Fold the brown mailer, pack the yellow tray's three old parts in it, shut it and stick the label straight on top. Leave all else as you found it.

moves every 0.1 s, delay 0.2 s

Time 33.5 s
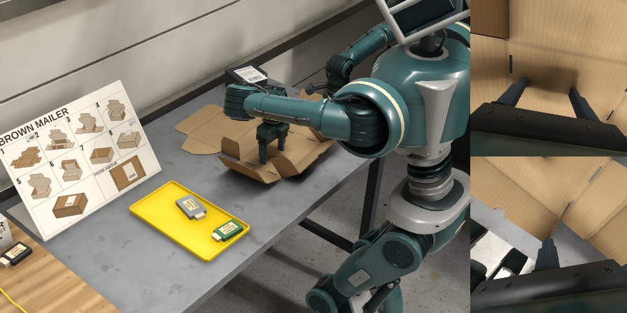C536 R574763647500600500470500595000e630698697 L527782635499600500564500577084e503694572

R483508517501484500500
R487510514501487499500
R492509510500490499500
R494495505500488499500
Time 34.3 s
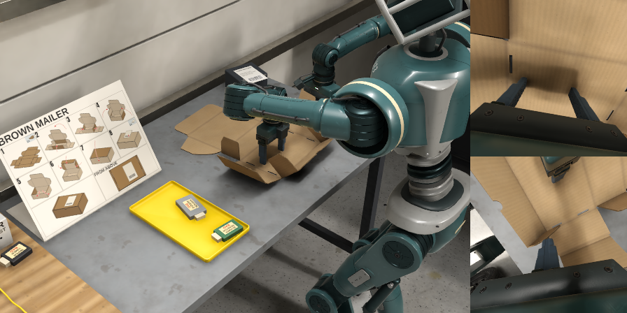C536 R562757652499600500434499575000e624693696 L527782635499600500564500577084e503694572

R465518491500494500540 L481480507500501499460
R470522489500497500540 L470475518501501500460
R474526488500499501540 L465483524500500500460e504496507
R479532489500500501540 L462490527500500500460e508500514
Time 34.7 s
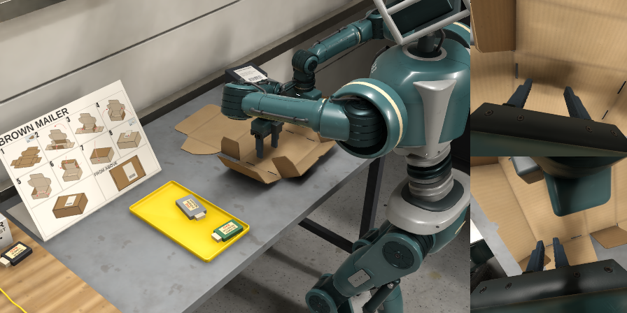C536 R547764648500600500427500568027e610697690 L520776638500600500565500576054e502692571

R485534492500500500540 L461493527500500500460e511502518
R492528494500500500540 L459497523500500500464
R497522496501500501540 L457503518
R499521498500500501533 L456509506
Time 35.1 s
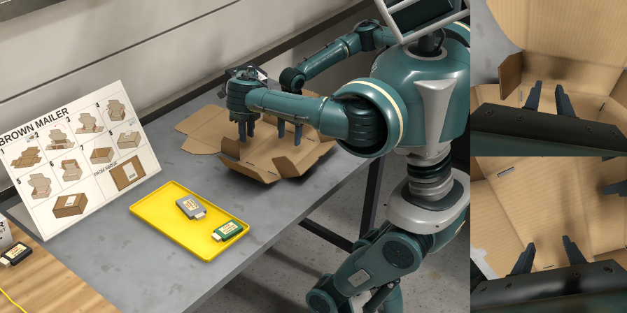C536 R541777644501600500427501568063e603704684 L503773649501600500565500576018e507693578

R499521500 L459512494
R500514500 L469509486501499501500
R502512499500500499500 L482505484
L492501489
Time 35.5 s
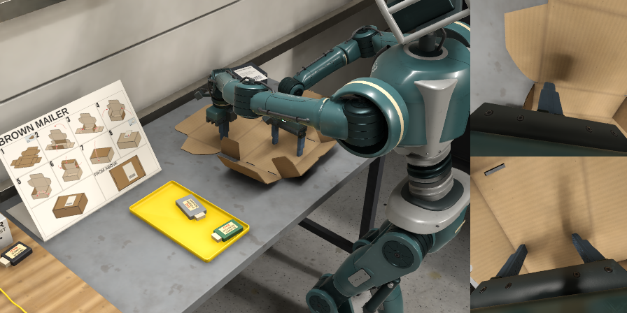C536 R539782644499600500427500568095e602707683 L487776647500600500564500576000e508698580

hold
hold
hold
hold
hold
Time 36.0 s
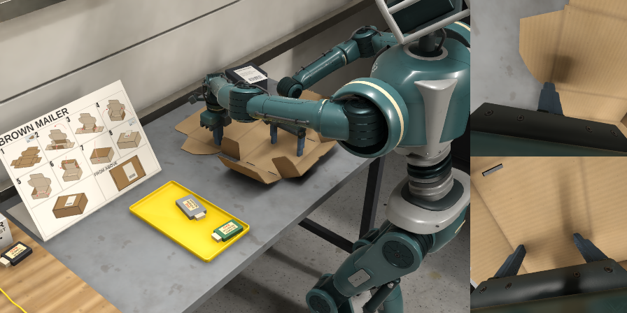C536 R539782644500600500427500568095e602707683 L485776644500600500564500577000e506698576

L501501494500497500500
L503500487500495500500
L504494487e489490486
L507487492e492485490
L513482491501500501500
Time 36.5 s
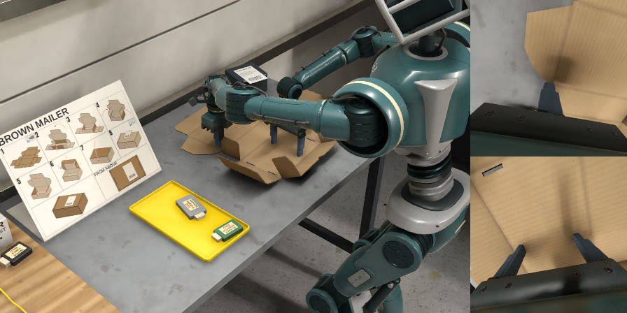C536 R540782644500600500426500567096e602707683 L486775641499600501561500580000e503696572

L517480488502500503500
L520483485505500507500
L522487483508500510500
L525492481509500511500
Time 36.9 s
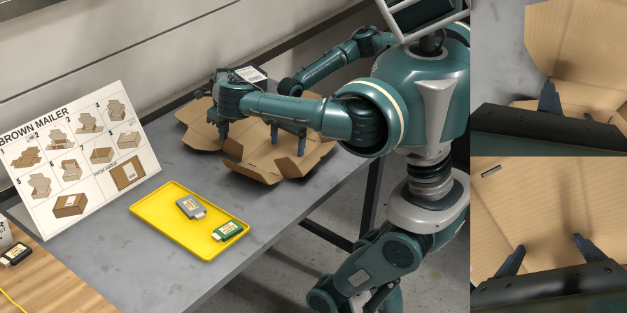C536 R540782644500600500426500567096e602707683 L491766637492599506560500580000e498687563

L526497480508500511500
L527504479507500509500
L525511480506500507500e497499488
L519516485502500503500
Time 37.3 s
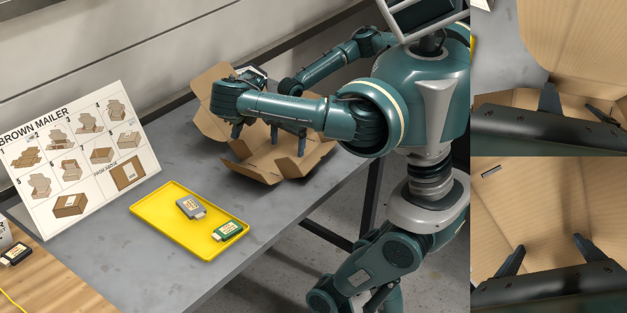C536 R540782644500600500426500567096e602707683 L502761629471593522561500580000e495681552

R502510501500502500504 L510519491
R503500502 L504519495498500498500
R505488503
R505469505
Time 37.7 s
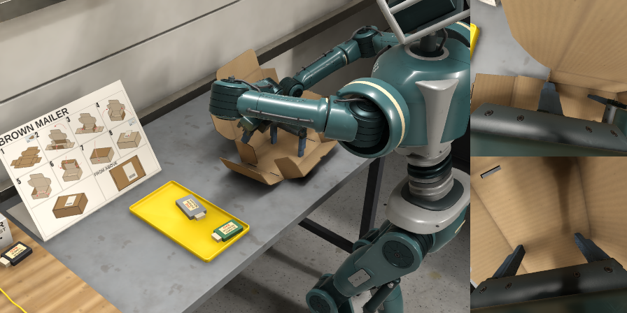C536 R541782644500600499426501568100e602707683 L506762626469592524561500580000e495680551

R507456506e509473513
R518459504500498500500
R531468502500496500500
R541479501500496499500
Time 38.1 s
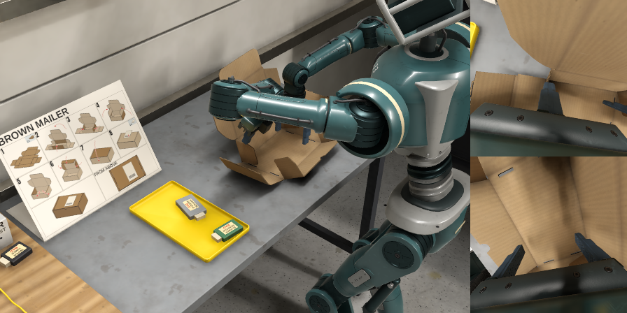C536 R545767646499600500426499567100e607698688 L506762626469592524561500580000e495681551

R545489503500497499500
R543503510500498499500
R538515518
R521521517
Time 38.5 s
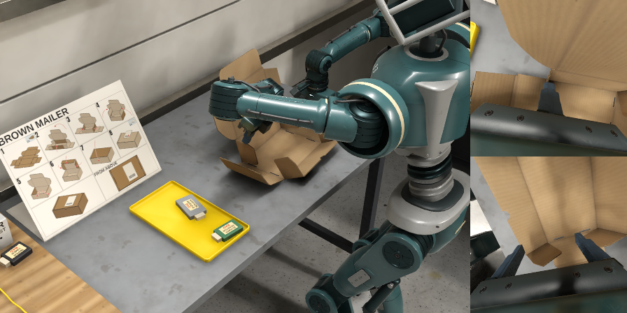C536 R566762649499600501423499564100e622695696 L506762626469592524561500580000e495681551

R504519513
R493509510
R489498509
R484492512
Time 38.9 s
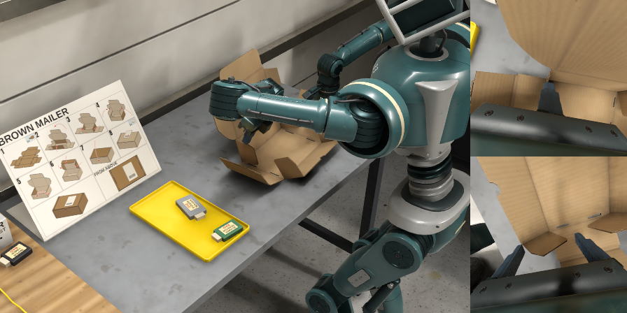C536 R569767654500600500423500564100e629697697 L506762626469592524561500580000e495681551

R481492515e492492499
R479495517e492493499
R477498517e490496498
R477503518
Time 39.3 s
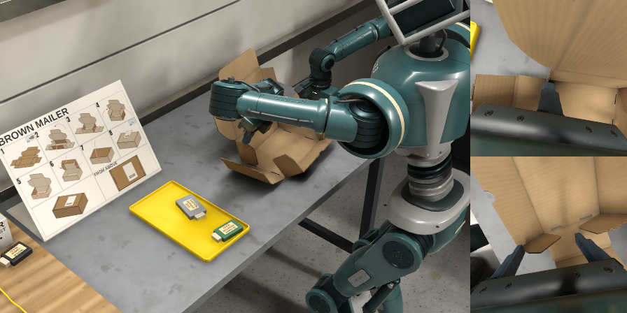C536 R562764659500600500423500564101e626695697 L506762626469592523560500580000e495680551

R478508518
R485513513
R493515508501500502476
R496516505
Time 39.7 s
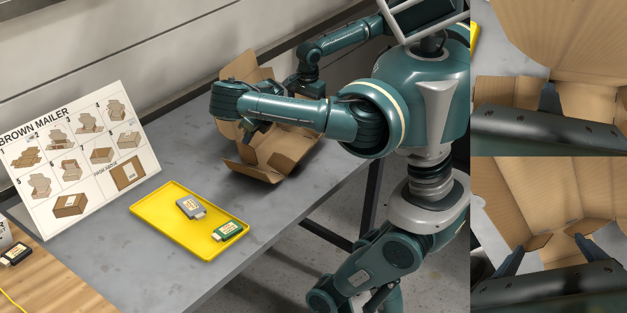C536 R554762664501600499423502564099e621694695 L506762626469592524560500580000e495681551

hold
hold
R502514501501499500500
hold
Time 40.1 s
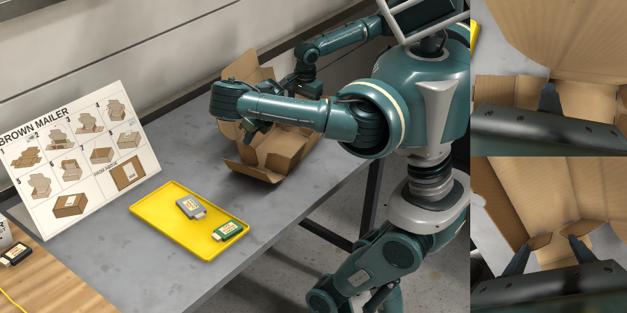C536 R553763665500600499423500564076e621695695 L507762625469592523561500580000e495681551

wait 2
L498504500
L501493497499502499500
L505488495496508498500
L509485494494513497500e500485493
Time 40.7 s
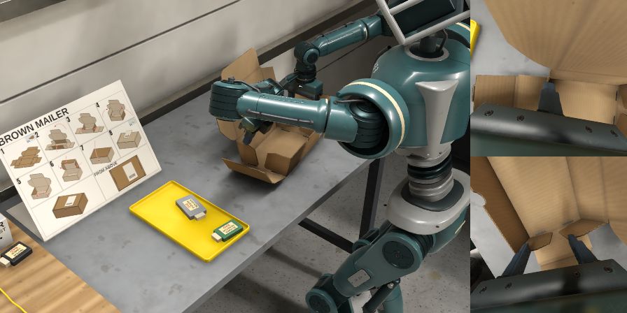C536 R553763665500600499423500563075e621695695 L507761625470593523561500579000e495680550

L509490494493515497500e501488497
L509495494492516497540e501492499
L508498494492516497540e501494500
L508499495493516498540
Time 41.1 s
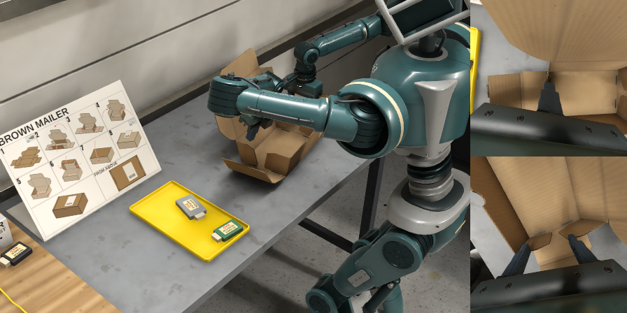C536 R552763665499600500423500563075e621694695 L510756622477595519575504566000e495675548

L508500495493516498540
L508500495492516497540
L506500496493517497540
L505500497494517498540
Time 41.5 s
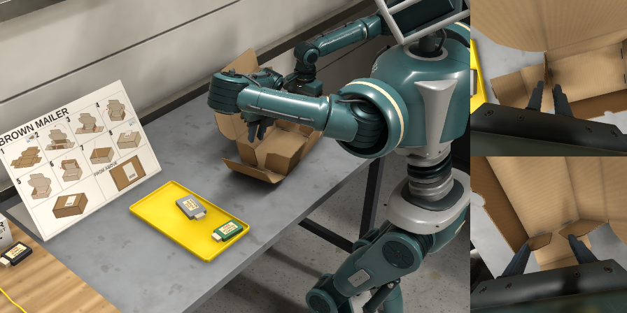C536 R552763665499600500423499563075e621694695 L514755619485598514588507546030e496674548

L505501497495517498540
L505502498495517498540
L504502498495517498540
L503502498496517498538e501497502
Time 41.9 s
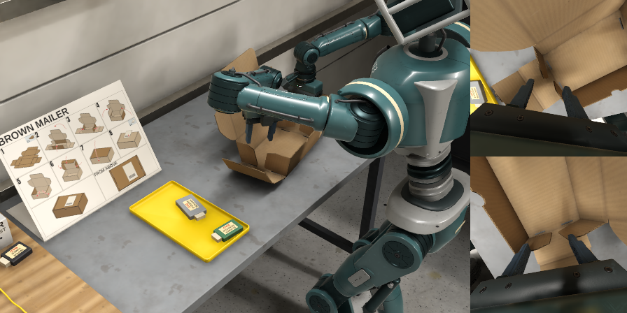C536 R552763665499600500423499563075e621694695 L517755617491599508597507522066e496674548

L502503499497517499500
L502503500497517499500
L502503500497517498500
L502503500498517498500
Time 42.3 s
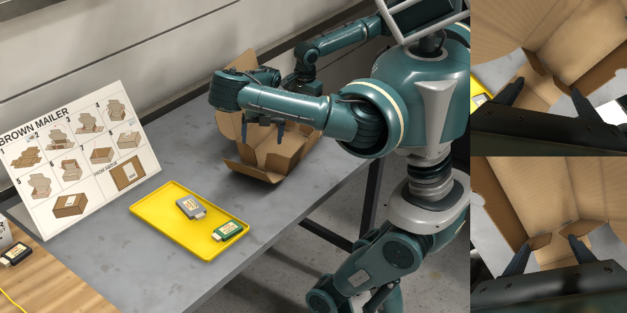C536 R552763665499600500423499563075e621695695 L518756616495600505600505496102e496674549

L501504500498518499500
L501503500498518499500
L501503500498517498500
L501504500498516498500
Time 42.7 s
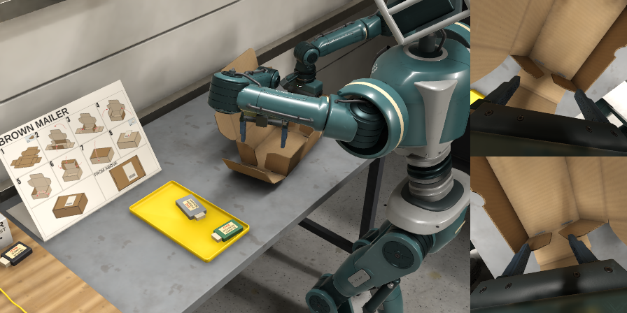C536 R552763665499600500423499563075e621695695 L519757616498600502595503469109e496675550

L500509501499510499500
L500515501
L499517501e501505506
L499516501
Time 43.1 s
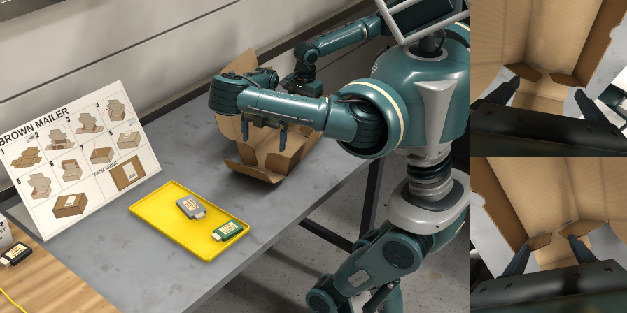C536 R552763665499600500423499563075e621695695 L520760616500600501588500452109e495678551

L499511501
hold
hold
R505501501
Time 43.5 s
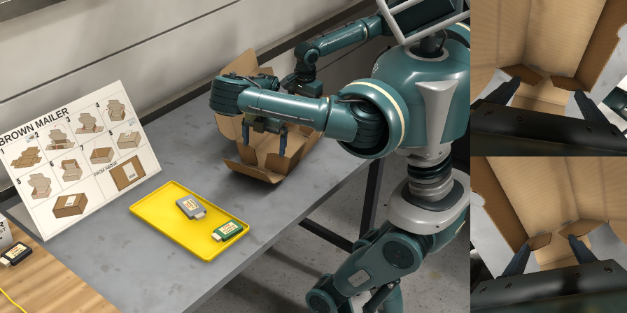C536 R552763665499600500423499563075e621695695 L520762616498600502588502453108e496677552

R508490504500502500500
R507481514501508502500 L499510500
R506478523501514504500 L500510499498500497488
R506484527501517504500 L500511498
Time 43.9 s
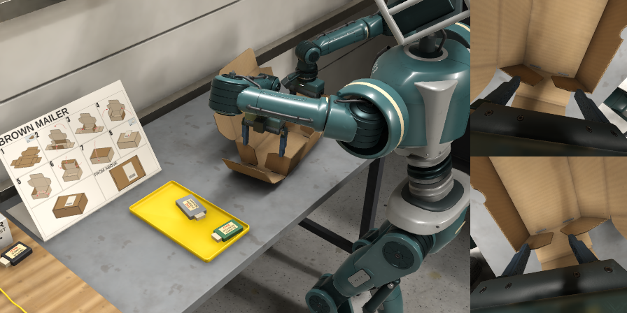C536 R555760667499600500424499565076e625693697 L520762617497600502588503453108e496677552

R506489528501518504504 L501511498497501497480
R505491527501518504500e518494503 L501511498
R505492526501518504500e518492503 L501510498498500498486
R505494525501518503500e516496502 L501511498
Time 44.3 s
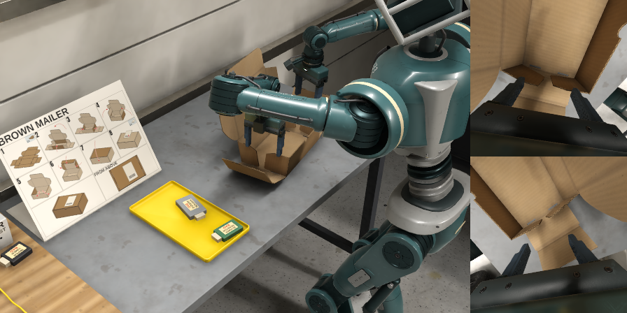C536 R558753679493600503446493584080e634690699 L520763616499600501588502452084e496678552

R505496522500518502500e512500501 L501510497
R505498520499518502500e511498501
R506501519499518501500e510499501
R505501518499518501500 L501509498
